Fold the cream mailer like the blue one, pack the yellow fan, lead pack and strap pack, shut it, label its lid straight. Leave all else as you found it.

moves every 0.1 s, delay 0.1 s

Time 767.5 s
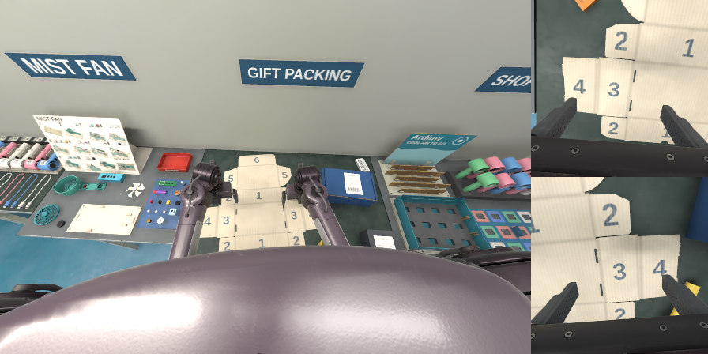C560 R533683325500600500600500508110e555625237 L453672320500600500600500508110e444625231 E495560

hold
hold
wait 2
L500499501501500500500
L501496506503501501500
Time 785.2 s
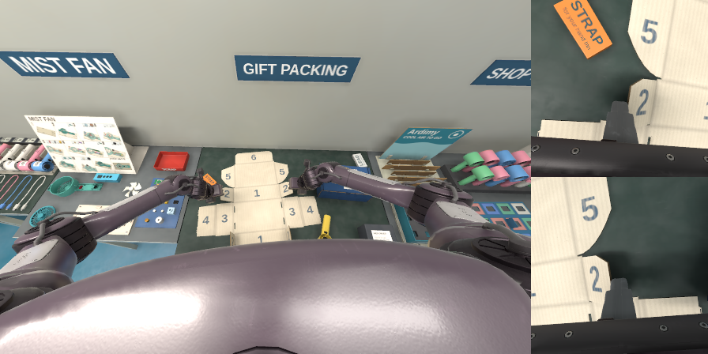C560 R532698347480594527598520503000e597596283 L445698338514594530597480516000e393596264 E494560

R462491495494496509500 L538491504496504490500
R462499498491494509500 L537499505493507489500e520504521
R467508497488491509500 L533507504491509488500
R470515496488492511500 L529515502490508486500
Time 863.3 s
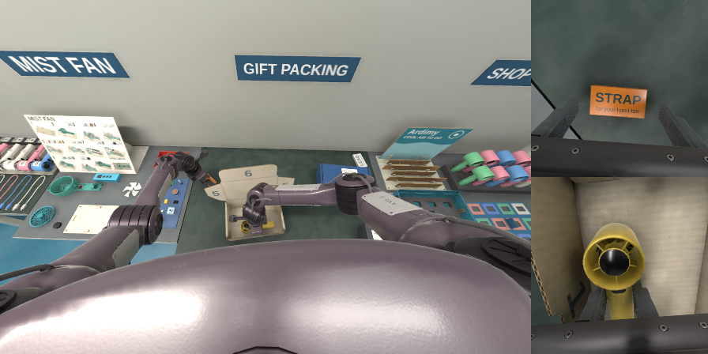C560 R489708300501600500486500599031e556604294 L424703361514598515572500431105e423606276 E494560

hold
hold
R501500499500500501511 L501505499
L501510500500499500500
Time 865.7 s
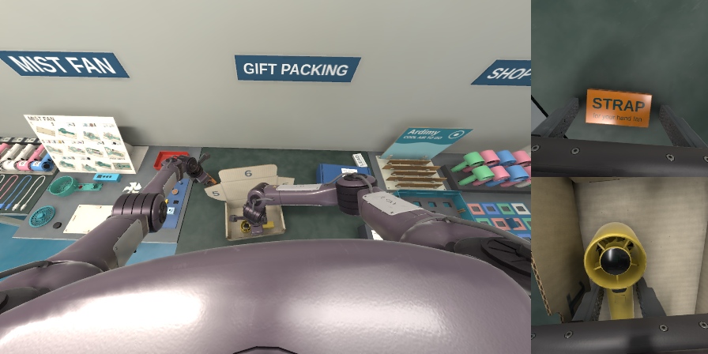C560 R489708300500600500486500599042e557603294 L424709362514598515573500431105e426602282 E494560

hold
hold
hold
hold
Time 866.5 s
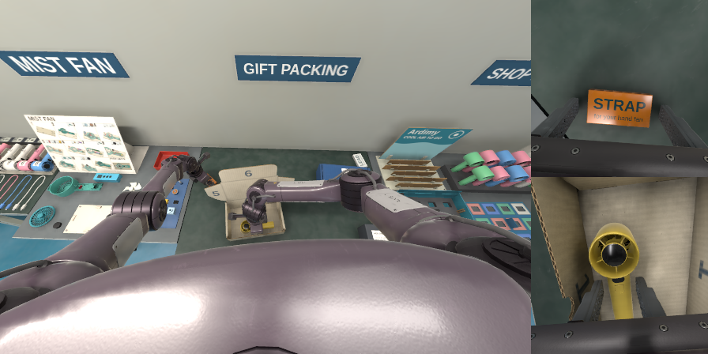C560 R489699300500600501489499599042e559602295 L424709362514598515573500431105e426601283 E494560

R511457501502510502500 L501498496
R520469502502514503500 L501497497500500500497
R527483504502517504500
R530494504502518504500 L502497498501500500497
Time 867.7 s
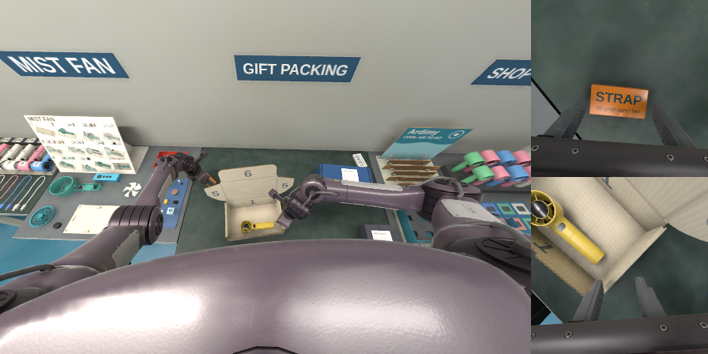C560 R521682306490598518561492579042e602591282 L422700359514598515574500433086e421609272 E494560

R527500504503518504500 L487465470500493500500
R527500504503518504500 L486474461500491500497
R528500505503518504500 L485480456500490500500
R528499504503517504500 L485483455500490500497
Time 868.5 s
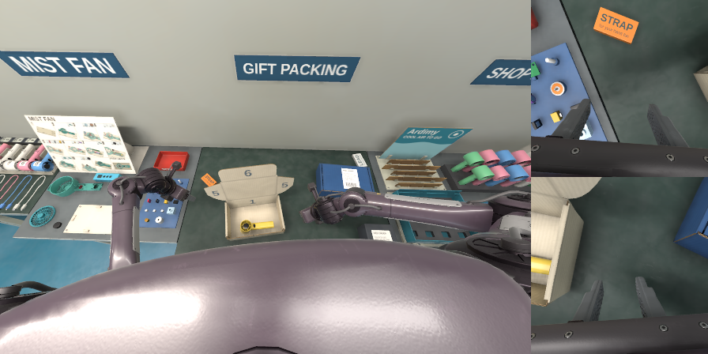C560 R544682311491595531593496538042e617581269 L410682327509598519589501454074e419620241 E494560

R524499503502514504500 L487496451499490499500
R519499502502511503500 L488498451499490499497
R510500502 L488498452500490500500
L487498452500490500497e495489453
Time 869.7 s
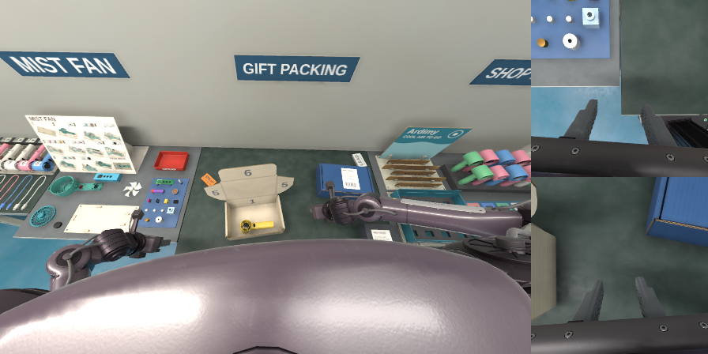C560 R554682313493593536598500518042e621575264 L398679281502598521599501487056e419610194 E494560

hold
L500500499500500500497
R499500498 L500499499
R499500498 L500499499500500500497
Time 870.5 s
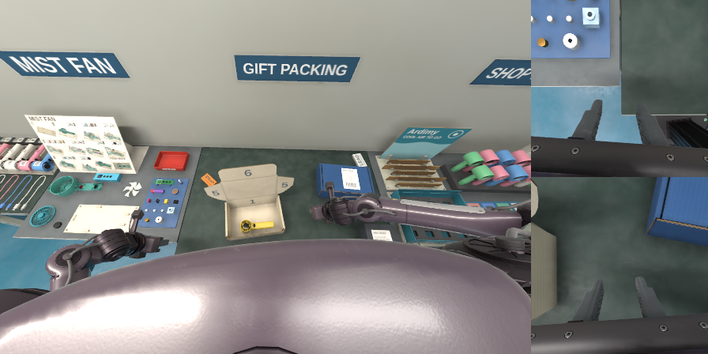C560 R554682313493593536598500518042e621575264 L398679281502598521599501487044e419610194 E494560

hold
L500499499500500500497
hold
L500500500500500500497
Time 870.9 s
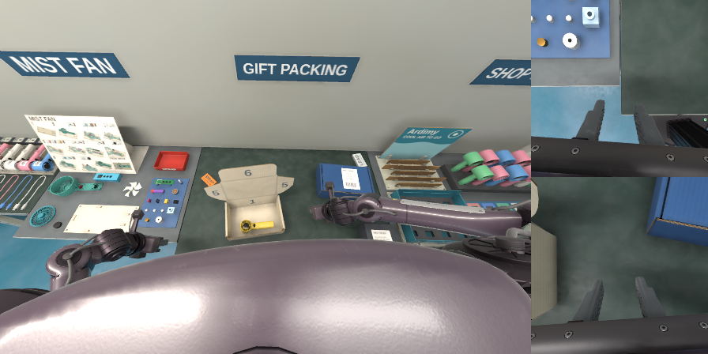C560 R554682313493593536598500518042e621575264 L398679281502598521599501487038e419610194 E494560

hold
L500500499500500500497
hold
L499499498500500500497
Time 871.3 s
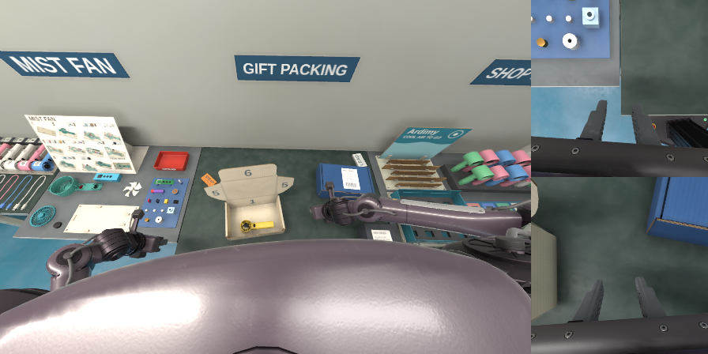C560 R554682313493593536598500518042e621575264 L398679281502598520599500487032e419610194 E494560

hold
L500500499500500500497
hold
L500499500500500500497
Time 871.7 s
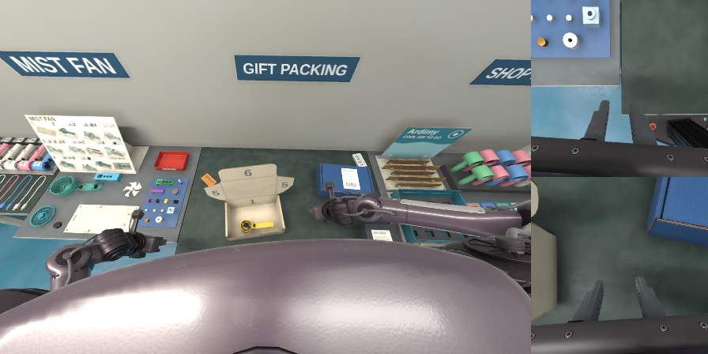C560 R554682313493593536598500518042e621575264 L398679281502598520599500487026e419610194 E494560

L500499499
L500500499501500500497
hold
L500499499500500500497
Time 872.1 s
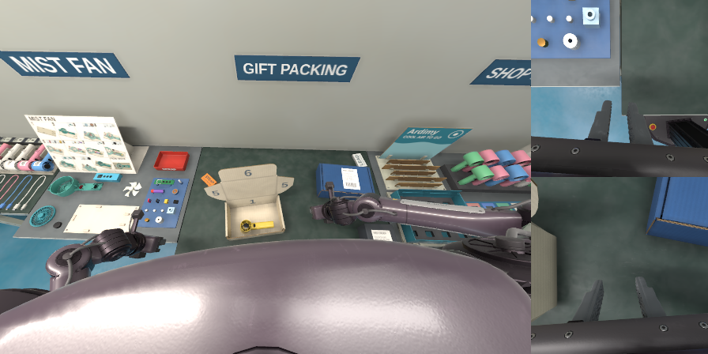C560 R554682313493593536598500518042e621575264 L398679281502598521599501487020e419610194 E494560

hold
L500500499500500500497
L500500499
L500500499500500500497
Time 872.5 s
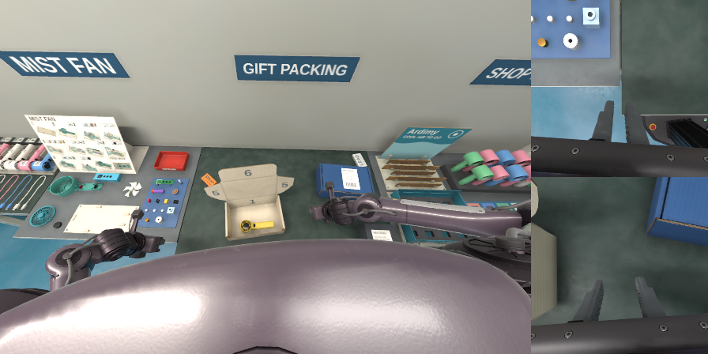C560 R554682313493593536598500518042e621575264 L398679281502598521599501487014e419610194 E494560

hold
L500499499500500500497
hold
L500500499500500500497
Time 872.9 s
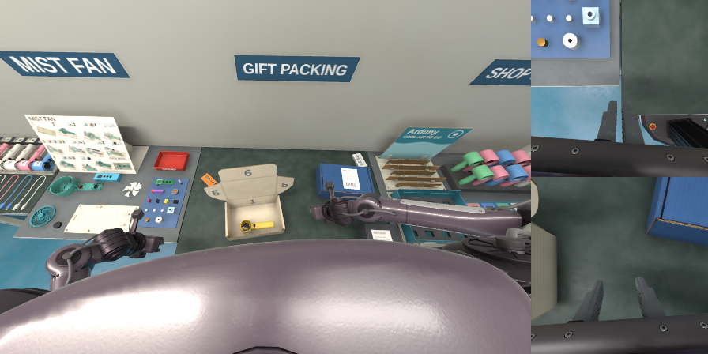C560 R554682313493593536598500518042e621575264 L398679281502598521599500487007e419610194 E494560

L500500499
B501498500
B503491500
B507479500
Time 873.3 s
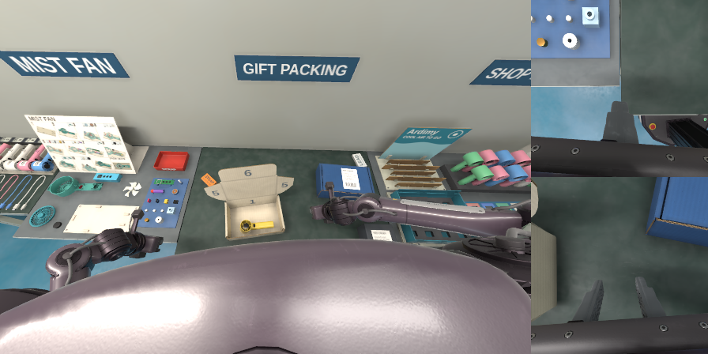C560 R554682313493593536598500518042e621575264 L398679281502598520599500487000e419610195 E494560

R503501500500501500500 B510467500
B514457500
B516449500
R502500500 B517445500
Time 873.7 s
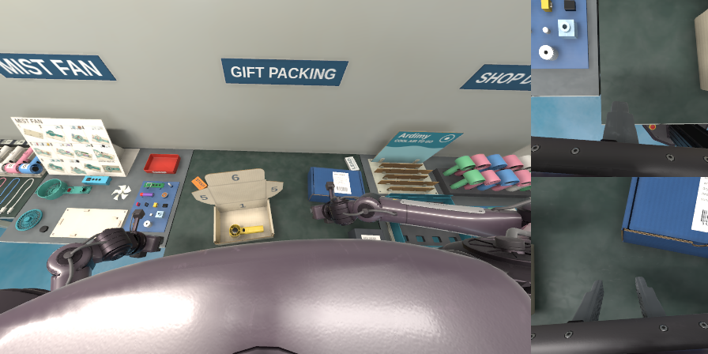C560 R555682313494593536599500517042e620575264 L399679281502598521599500487000e417610194 E494560

B518444500
B517446500
B516451501
B513458501
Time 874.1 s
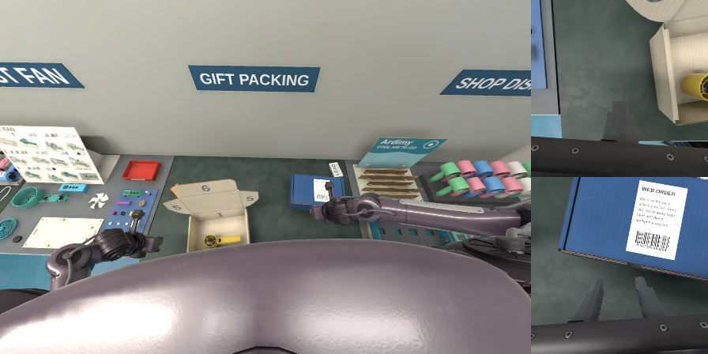C560 R553682312494593536598500517042e617575263 L398679281502598520599501487000e415610193 E494560

B510467500
B507478500
B503491500
hold
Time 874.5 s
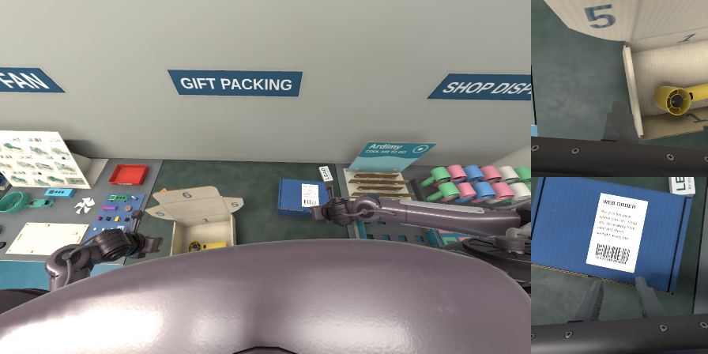C560 R552682312493593536598500517042e619575263 L397679280502598520599501487000e416610193 E494560

hold
hold
hold
hold
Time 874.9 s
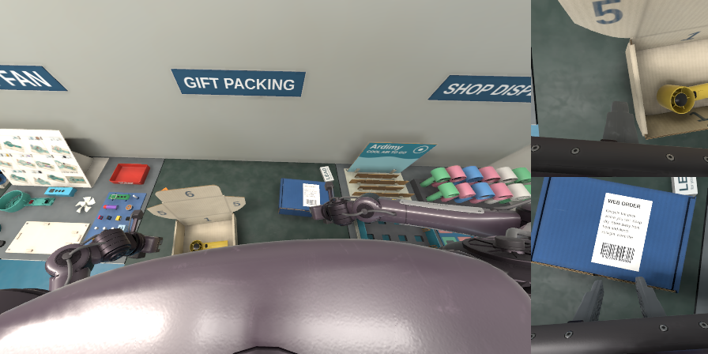C560 R554682313494593536598499517042e622576265 L399680281502598521599500487000e420610195 E494560

hold
hold
hold
hold
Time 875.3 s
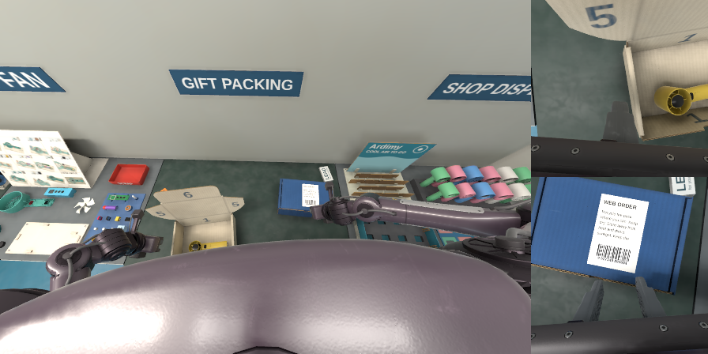C560 R553682313494593536598500517042e621575264 L398679281502598520599501487000e418610194 E494560

R505499509500500500529
R512500521
R518500532
R521500539
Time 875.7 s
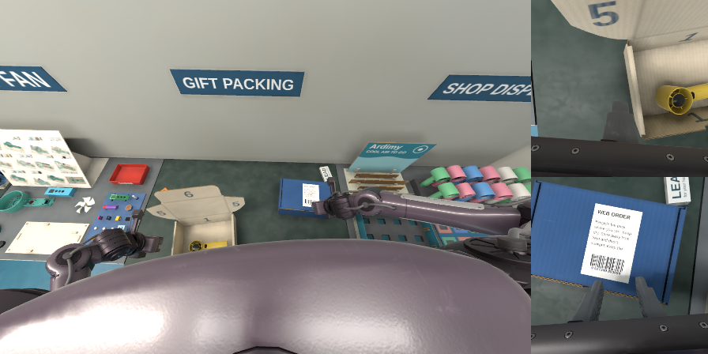C560 R557682319494593536598500517042e621575265 L398679281502598520599500487000e419610195 E494560

R524500542
R524499542
R523499542
R523499542
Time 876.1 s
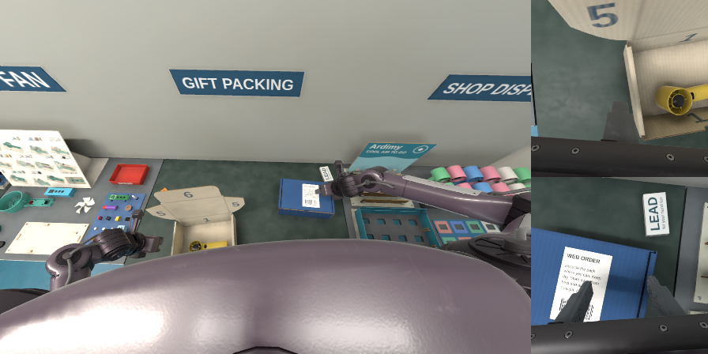C560 R567682338494593536598500517071e619576268 L398679281502598520599500487000e419610194 E494560

R524499542
R523501541e488505519
R521509538
R519518535
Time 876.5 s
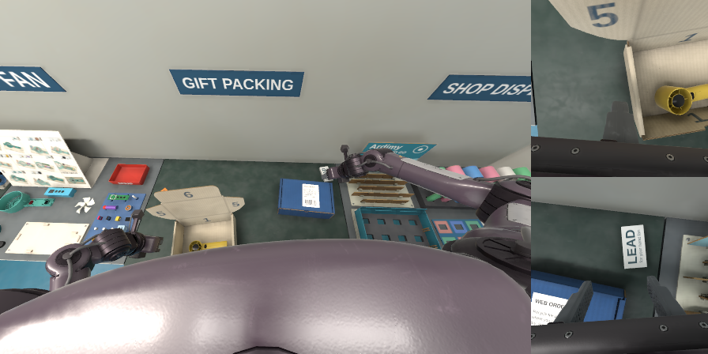C560 R578684356494593535598500517071e615578275 L398679281502598520599501487000e419610194 E494560

R512530527 L500500499
R506538519
R501536512
R499526508
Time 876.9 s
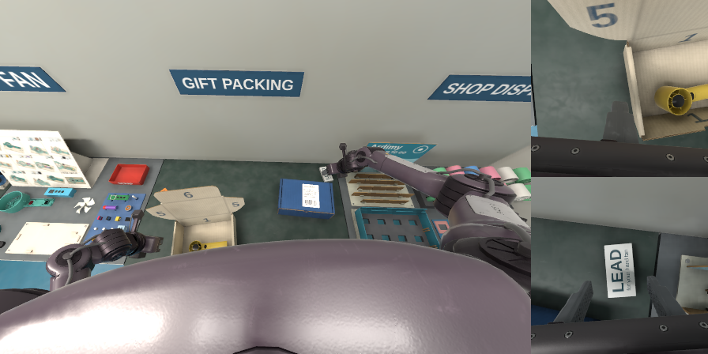C560 R582698368493593535598500517071e605586283 L398679280502598520599501487000e419610194 E494560

R499513503
R500504499
hold
hold
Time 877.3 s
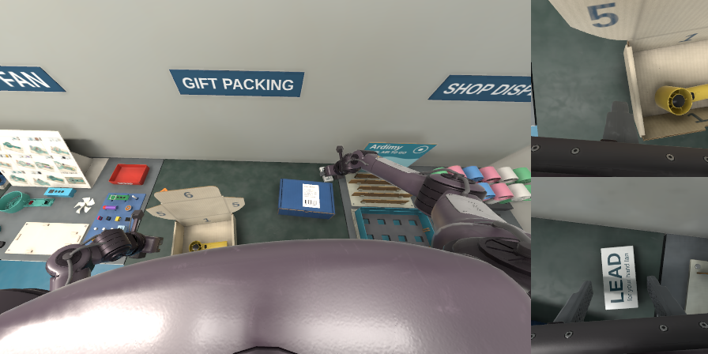C560 R582703369494593536598500517071e598591286 L398679280502598520599500487000e419610194 E494560

hold
hold
R500499500
R500499501
hold
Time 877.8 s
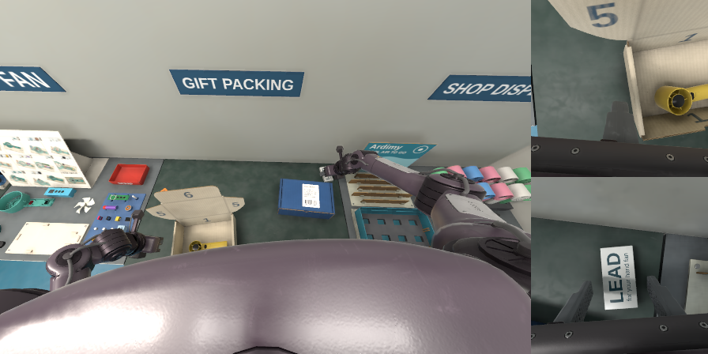C560 R582703370494593536598500517071e598591286 L398679280502598520599500487000e419610194 E494560

hold
hold
R498505501
R497510503
R497512504499499500500
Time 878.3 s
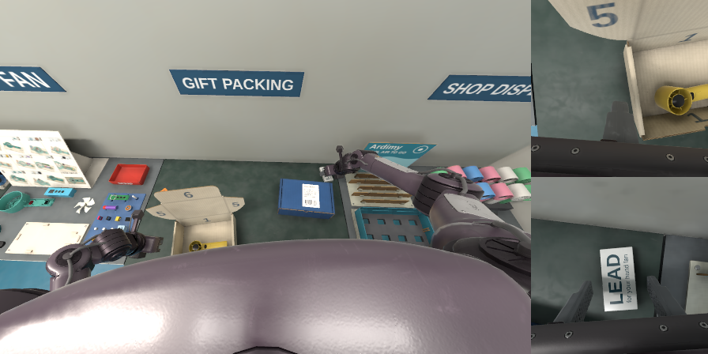C560 R582704370494593536598500517071e597592287 L398679281502598520599501487000e419610194 E494560

R498511504
R499506501
hold
hold
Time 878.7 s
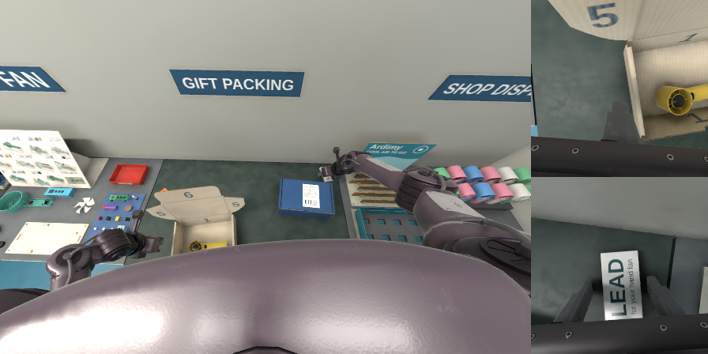C560 R581709372493594535598500518071e590594290 L398679280502598520599500487000e419610193 E494560

hold
hold
hold
R500499500500500500497
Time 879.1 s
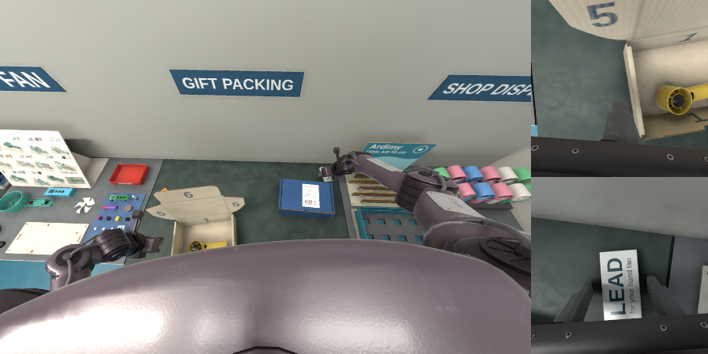C560 R581709372493594535598500518071e590594290 L398679280502598520599501487000e419610194 E494560

R500499499500500500496
hold
R500499498501500500497
R500499499
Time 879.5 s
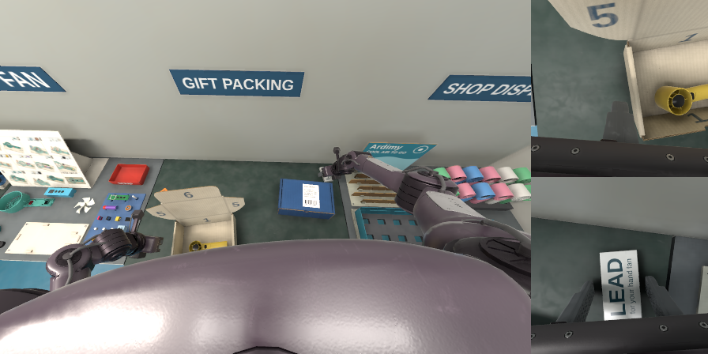C560 R581709372493594535598500518067e590594290 L398679280502598520599500487000e419610194 E494560

R500499499500500500497
hold
R500499499500500500497
hold
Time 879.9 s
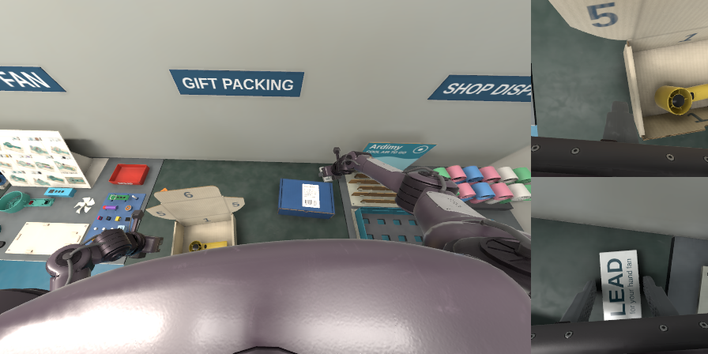C560 R581709372493593535598500518061e590595290 L398679280502598520599500487000e419610194 E494560

R500499499500500500497
hold
R500499499500500500497
hold
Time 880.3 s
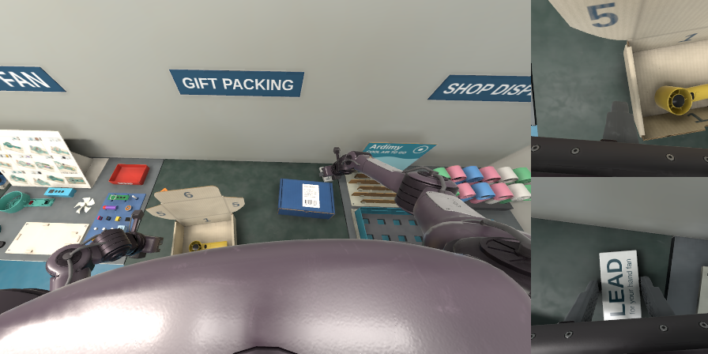C560 R581709372493593535598500518055e590595290 L398679280502598520599500487000e419610194 E494560

R499499499500500500497
hold
R500498499500500500497
hold
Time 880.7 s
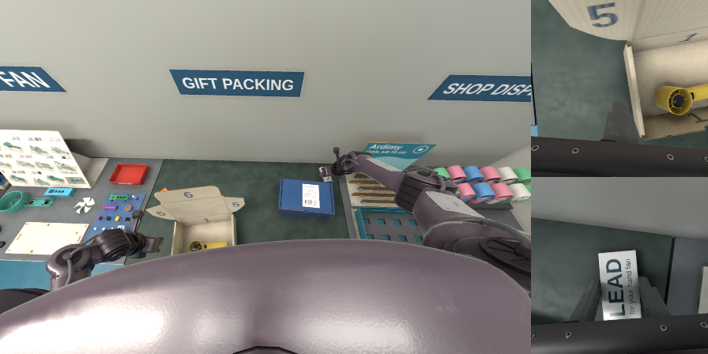C560 R581709372493594535598500518049e590595290 L398679280502598520599500487000e419610194 E494560

R500499499
R500499498501501500497
hold
R500499499500500500500
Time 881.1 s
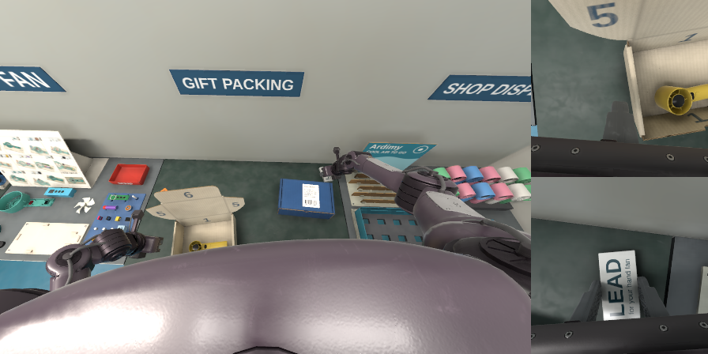C560 R581709372494593535598500518046e590595290 L398679280502598520599500487000e419610194 E494560

hold
R500499499
R500493498
R500481498
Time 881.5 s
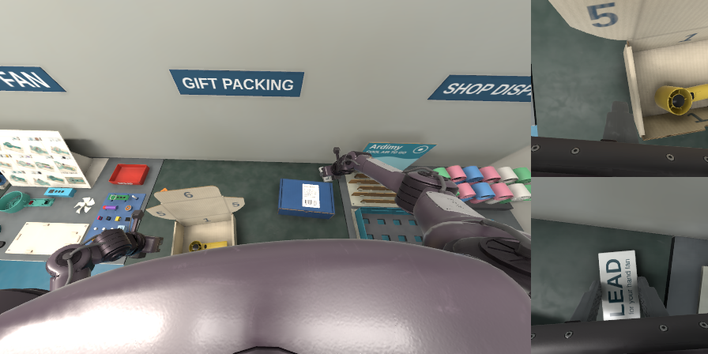C560 R581709372493593535598500518046e590595290 L398679280502598520599500487000e419610194 E494560

R501468499e524482496
R501457499
R497453495500501500500
R492455489
